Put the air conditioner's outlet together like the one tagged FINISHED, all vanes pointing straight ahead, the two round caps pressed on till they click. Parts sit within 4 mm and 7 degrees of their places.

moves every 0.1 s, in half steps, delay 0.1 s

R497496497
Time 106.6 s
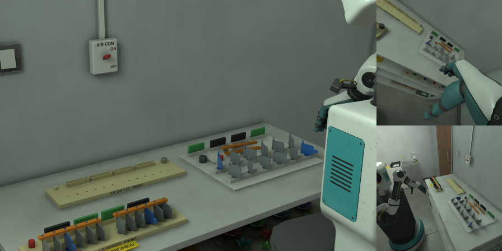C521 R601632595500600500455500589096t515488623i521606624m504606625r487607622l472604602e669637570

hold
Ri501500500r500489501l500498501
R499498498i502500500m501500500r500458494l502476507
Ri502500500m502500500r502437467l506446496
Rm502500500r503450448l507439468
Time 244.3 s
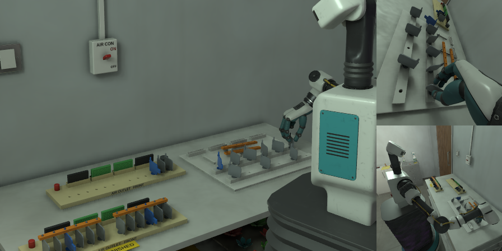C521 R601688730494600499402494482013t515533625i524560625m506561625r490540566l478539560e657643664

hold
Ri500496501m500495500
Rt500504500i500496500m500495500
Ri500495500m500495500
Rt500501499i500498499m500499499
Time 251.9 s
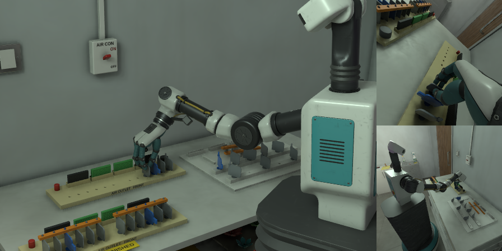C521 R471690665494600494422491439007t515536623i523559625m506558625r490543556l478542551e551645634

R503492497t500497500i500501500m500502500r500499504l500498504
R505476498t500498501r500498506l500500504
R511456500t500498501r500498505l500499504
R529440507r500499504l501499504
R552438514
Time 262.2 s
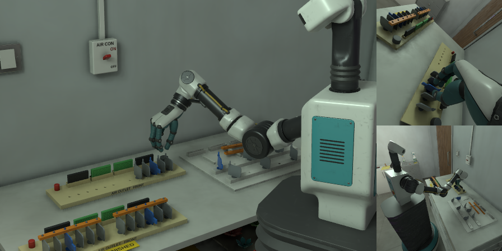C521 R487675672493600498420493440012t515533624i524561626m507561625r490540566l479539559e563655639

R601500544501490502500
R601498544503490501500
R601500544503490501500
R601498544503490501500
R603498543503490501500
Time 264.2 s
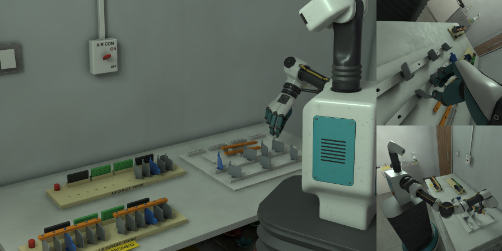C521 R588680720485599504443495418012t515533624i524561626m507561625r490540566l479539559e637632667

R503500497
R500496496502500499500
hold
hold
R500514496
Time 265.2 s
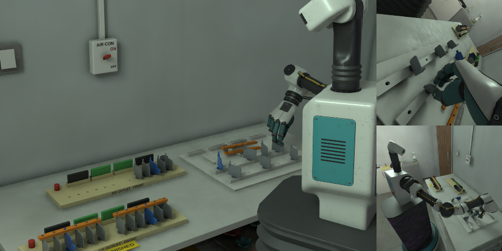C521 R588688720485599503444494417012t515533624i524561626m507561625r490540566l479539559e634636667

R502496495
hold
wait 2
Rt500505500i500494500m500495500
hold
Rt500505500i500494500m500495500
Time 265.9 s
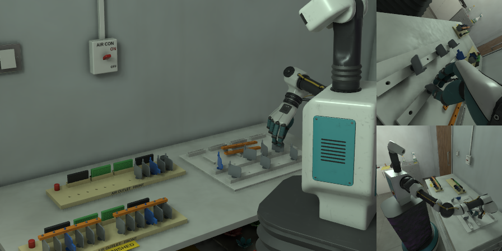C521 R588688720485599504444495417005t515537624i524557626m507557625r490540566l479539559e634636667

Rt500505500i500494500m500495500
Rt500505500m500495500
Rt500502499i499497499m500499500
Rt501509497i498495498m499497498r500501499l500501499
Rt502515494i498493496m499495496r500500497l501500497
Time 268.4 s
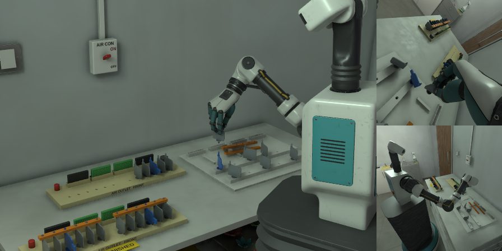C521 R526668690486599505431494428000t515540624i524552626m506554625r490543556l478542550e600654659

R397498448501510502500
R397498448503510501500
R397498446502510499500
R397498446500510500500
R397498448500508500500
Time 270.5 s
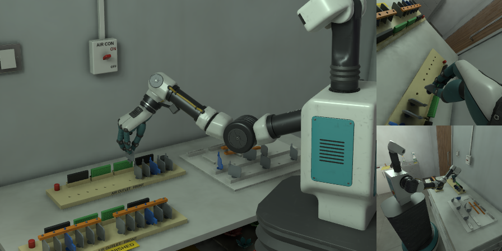C521 R459675656485599509418493444000t515540624i524552626m506554625r490543556l478542550e547648623

R499558498
R501550497
R501536497
R501524497
R501516497
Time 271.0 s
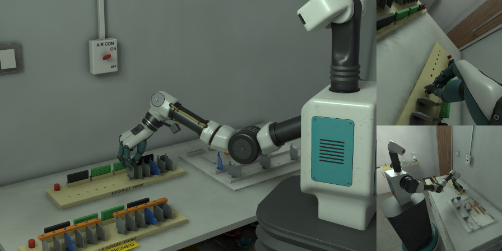C521 R459688656484598509417491446000t515540624i524552626m506554625r490543556l478542550e549652622

R501506497
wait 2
Rt501512496i498493498m500494497
Rt500504499i499498499m500498499
Rt500499500i500501500m500501500
Rt500497500i500503500m500503500
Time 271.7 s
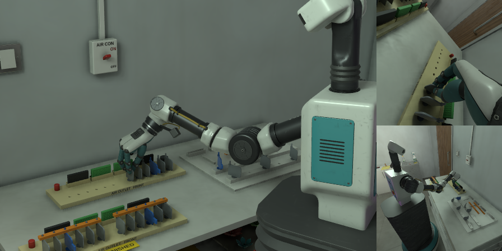C521 R459689656484598509417491446000t515539625i524553626m506554626r490543556l478542550e549652622

Rt500495500i500505500m500505500
Rt500494500i500508500m500506500r500498504l500498504
Rt500496500i500506500m500504500r500499503l500499503
Rt501499500i500503500r500498507l501498506
R503494497r500500504l501499503
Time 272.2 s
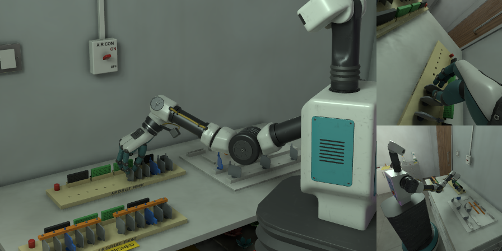C521 R459690657484598509417491446013t514533625i524561626m506561626r490542559l478540553e549652622

R505478498r500500504
R509458500500498500500r500500502l500500502
R526440510503496501500r500500502
R549438517503492501500r500500502
R574452528502488499500l501500502
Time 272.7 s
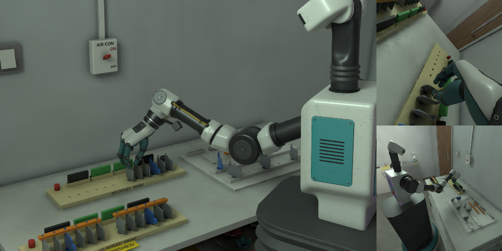C521 R461683657483598510417491444013t515533625i524561626m506561626r490541564l478539558e550652622

R591468536500484500500r500499501
R601484540503480501500
R604494541503478501500
R601498540503474501500
R602500542503474501500
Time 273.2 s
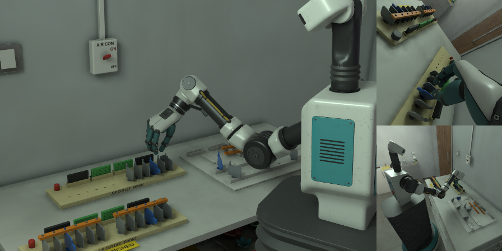C521 R486676668480598509428492431013t515533625i524561626m506561626r490540566l479539560e567661636

R604500541503474503500
R604502541503474501500
R601500540503474501500
R602500542503476501500
R601500540503478501500
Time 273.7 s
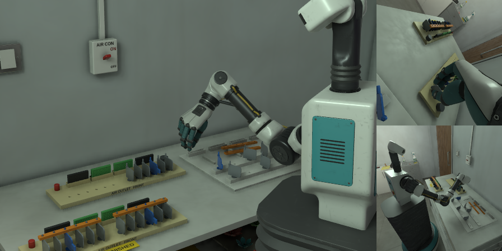C521 R512676679476597508446493416013t515533625i524561626m506561626r490540566l479539560e591661651

R601500540503480501500
R601500540503484501500
R601500540501488502500
R600500541500492500500
R600502541
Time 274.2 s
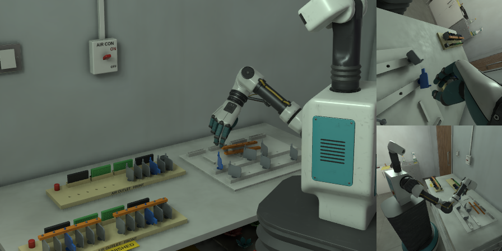C521 R536677690474596506458494409013t515533625i524561626m506561626r490540566l479539560e612655660

R592504538
R582504531
R566510525
R547514516
R525510506
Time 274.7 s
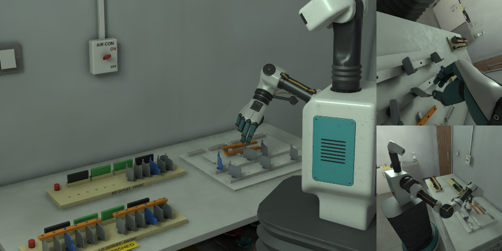C521 R559680700474596506460494409013t515533625i524561626m506561626r490540566l479539560e634641665

hold
hold
hold
R500514496
R500530496
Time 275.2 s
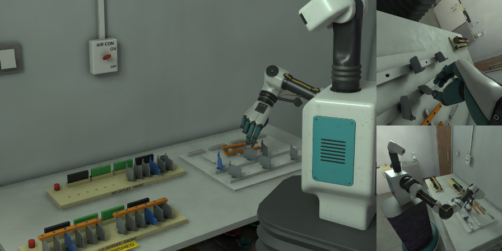C521 R561681701474596506460495409013t515533625i524561626m506561626r490540566l479539560e635640665

R500534496
R501526497
R501514497
hold
hold
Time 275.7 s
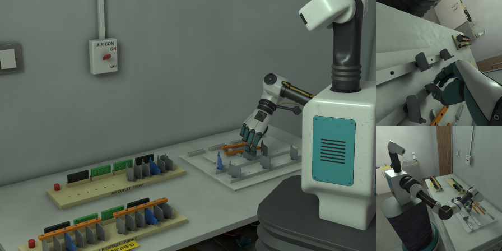C521 R561688700474596506460494409013t515533625i524561626m506561626r490540566l479539560e633644663

hold
Rt500506500i500493500m500494500
hold
Rt500506499i500492499m500494499
Rt500506500i500494499m500494500
R501492497t500504499i500497499m500498499
R501484497t501510496i499495498m500496498r500500498l500500498
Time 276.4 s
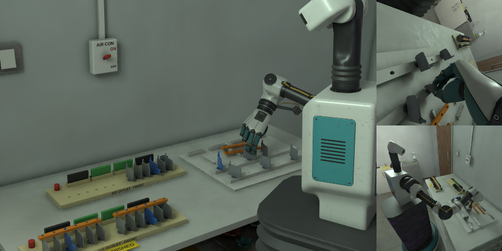C521 R561688700474596506460495409000t515538625i524553626m506554626r490540566l479539560e633644663

R499476498t502516493i498493497m499494496r500500497
R498470496m499493496r500500497l501500497
R498460496t502516494i498492497m499492496r500500497
R498446495r500500497l501500498
R483436488r500500497l500500498
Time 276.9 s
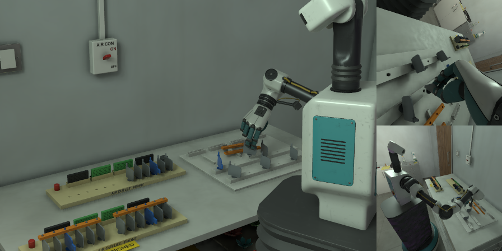C521 R561681700474596506460495409000t515540624i524553626m506554625r490540562l479539556e634640665

R459432477i497492497r500500497l500500498
R432442467
R413460458r500501497l500501498
R402482454
R400494453
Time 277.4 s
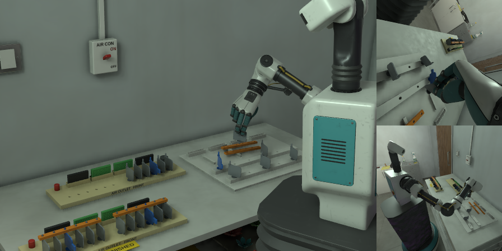C521 R546669693474597506460495409000t515540624i523553626m506553625r491540558l479540553e618648664

R399500451500504500500m500493497r499501499l500501498
R401504450501508502500
R401504450501512502500
R402504452500514500500r500501499l500501500
R402504452500516500500
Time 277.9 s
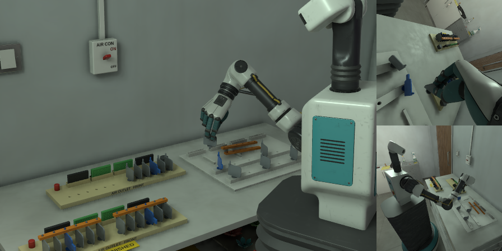C521 R519670681474596507454494411000t515540624i523553626m507554625r490542557l478541551e591659654

R401504450503518501500
R401504450503520501500
R399504451500522500500
R400504453501522502500
R402504452503522501500
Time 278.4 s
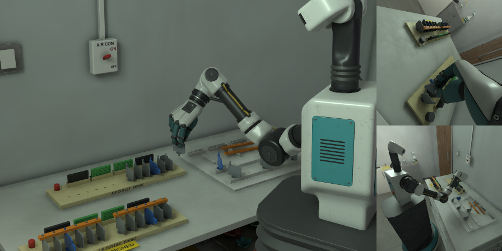C521 R493672669477597511439494421000t515540624i523553626m507553625r490542556l478542551e567661637

R402504452503522501500
R399502451501520502500
R402504452501520502500
R402506452502518499500
R405508455502516499500
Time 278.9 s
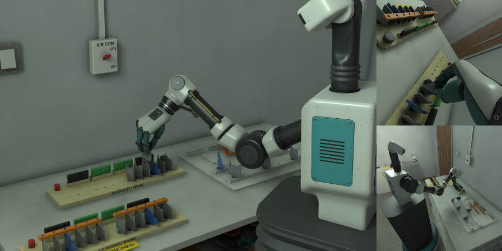C521 R467674657479597515426494433000t515540624i523553626m507553625r490542556l478542551e550653621

R411508459501514502500
R425512466501512502500
R446516474501508502500
R468514484
R489508494501502502500
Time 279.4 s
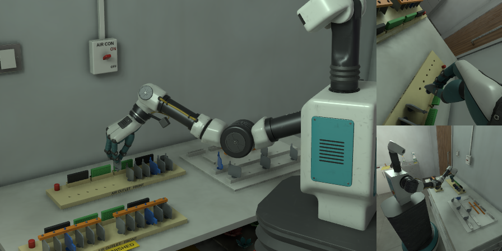C521 R449677648481597517420495440000t515540624i523553626m507553625r490542556l478542551e542644616

hold
R501498497
hold
R501496497
R501508497499502503500
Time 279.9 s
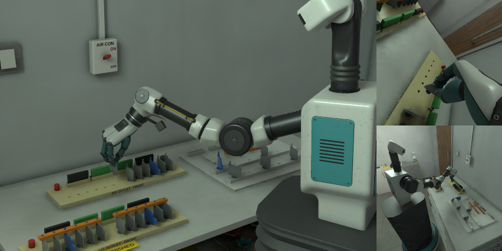C521 R447678648481596518420495441000t515540624i523553626m507553625r490542556l478542551e541643615

R503530497496504506500
R503544497494504507500
R504542498
R502530499
R501522497m498492496r500501500
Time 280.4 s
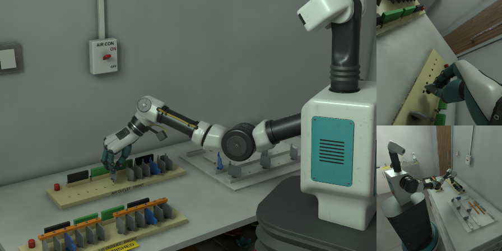C521 R447687648477596515419490443000t515540624i523553626m507553625r490542556l478542551e543647615

R501512497
hold
hold
hold
Rt501508497i499496498m500496498
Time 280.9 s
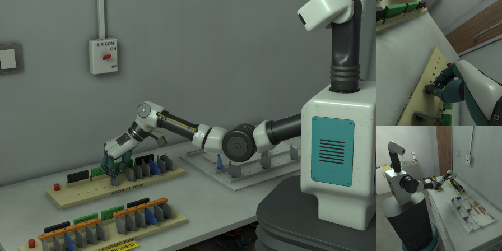C521 R447690647477596515419490443000t515540624i523553626m505553625r490543556l478542551e543647615

Rt501500500i500499500m500499500
Rt500498500i500502500m500502500
Rt500496500i500504500m500505500
Rt500495500i500508500m500507500r500499502l500499501
Rt500495500r500500504l501498505
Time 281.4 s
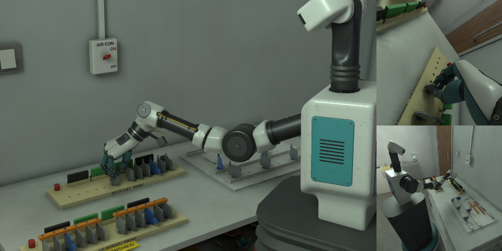C521 R447690648477596515419490443005t515536624i523556626m505557625r490543556l478542551e543647615

Rt500498500i500503500m501503500r500498506l500499503
Rr500499503l501498503
R501484497m501500500r500500502l501498503
R503464497r500500502
R509440505l500500502
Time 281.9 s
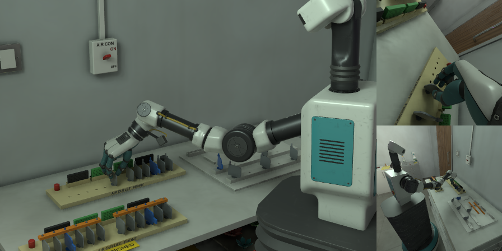C521 R447688648477596515419490443012t515533624i523561626m506561625r490542562l479539557e543647615

R523424518r500500502l500500502
R544426539r500500502
R564444559l500500501
R579468572501500497500r500499501
R585484576r500499501
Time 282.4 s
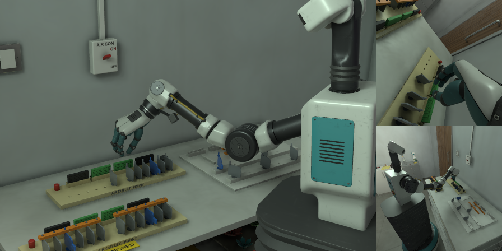C521 R459672660478596516418490443012t515533624i523561626m506561625r490541565l479538559e548650623

R587494575
R588498572
R589500572
R591500571
R591500571501500497500
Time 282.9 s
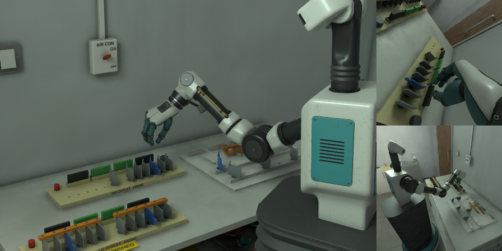C521 R479672678478596516418491443012t515533624i523561626m506561625r490540566l479538559e560656635

R590500569
R591500566
R596498566502498499500
R597498564
R597500564
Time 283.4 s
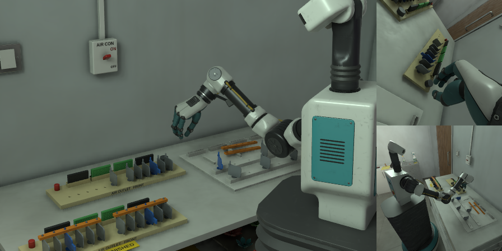C521 R503673696479596517419493442012t515533624i523561626m506561625r490540566l479538559e580657650

R595500560
R597500559501500497500
R601500558
R601500558
R602500555
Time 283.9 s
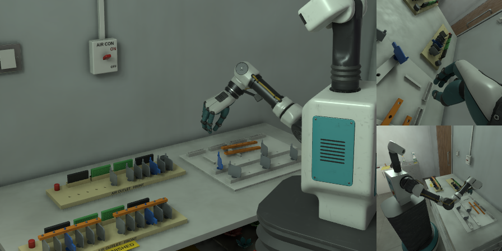C521 R531674715480596518419494442012t515533624i523561626m506561625r490540566l479538559e606650663

R600498551
R598500548
R595504545502500499500
R581508538
R561514527
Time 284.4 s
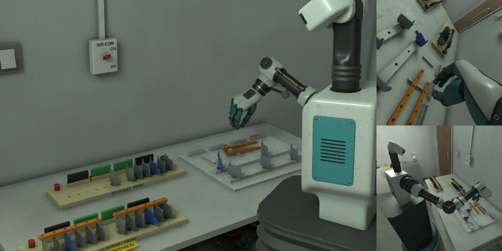C521 R556676728480596518419494442012t515533624i523561626m506561625r490540566l479538559e621641667

R537512514
R517506503
hold
hold
hold
hold
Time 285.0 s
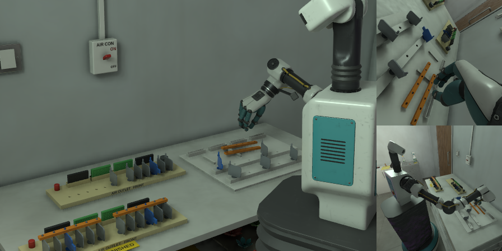C521 R560678730480596518419494442012t515533624i523561626m506561625r490540566l479538559e623640667

B500501499
B502508493
B507521481
R499492492 B512535467
B516547456
B518554451
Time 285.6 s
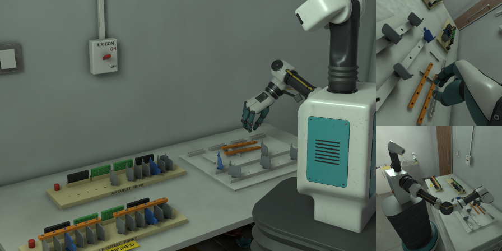C521 R564678727481596519416494446012t515533624i523561626m506561625r490540566l479538559e623640660

B519556449
B518552452
B514543460
B510531470
B505516483
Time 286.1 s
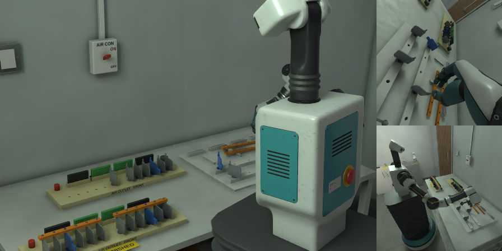C521 R572678710485596522407495463012t515533624i523561626m506561625r490540566l479538559e619640634

hold
hold
hold
hold
hold
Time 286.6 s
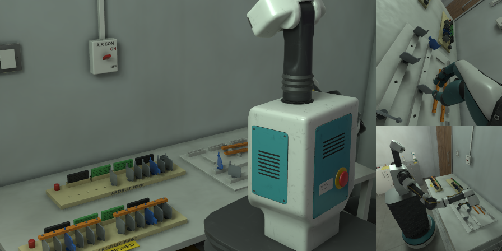C521 R575678710485596522407494464012t515533624i523561626m506561625r490540566l479538559e619640633

hold
hold
hold
R501512497
R499526498
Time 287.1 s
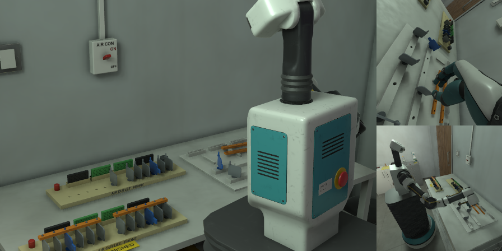C521 R574678709485596523407494464012t515533624i523561626m506561625r490540566l479538559e619640633

R499536498
R499534498
R498530496
R500522496500500500500
R500510496
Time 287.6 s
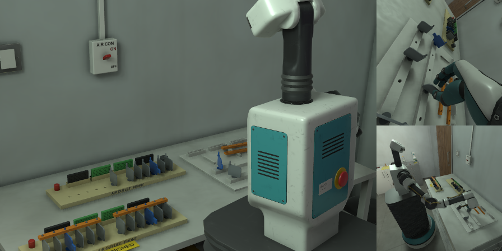C521 R574687710485596522407494464012t515533624i523561626m506561625r490540566l479538559e616643632

R500500496
hold
hold
Rt500505500i500494500m500495500
hold
Ri500493500m500494500
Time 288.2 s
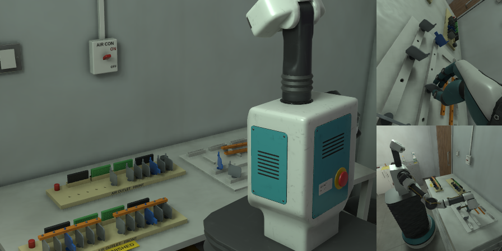C521 R574689710485596522407494464005t515537624i523556626m506557626r490540566l479538559e616644632

Rt500504500i500494499m500494500
Rt500504500m500495500
Rt500503499m500499499
Rt501509496i499495498m499497497r500500498l500501499
Rt502515494i498493497m499494496r500500497l501500497
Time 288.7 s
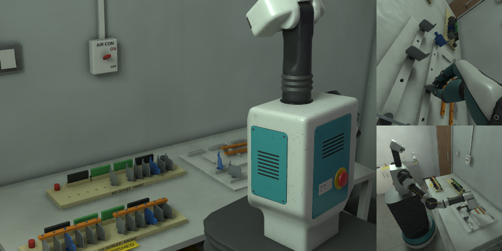C521 R574688710485596522407494464000t515538624i524552626m506554625r490540565l478539559e616644632

R500492496t502515494i498492497m499493496l501501497
R500484496r500500497
R500476496r500500497l501501498
R498470496l500500498
R493460494r500500497l500500498
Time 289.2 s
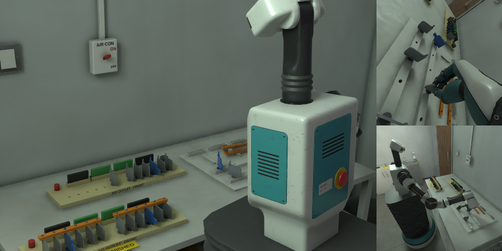C521 R574686710485596522407494464000t515539624i524552626m506553625r490540561l479540555e617643632

R484448490
R464446479500498500500r500501497l500501498
R435452463500496500500
R412466452500496500500
R402478448500496500500r499501498l500501499
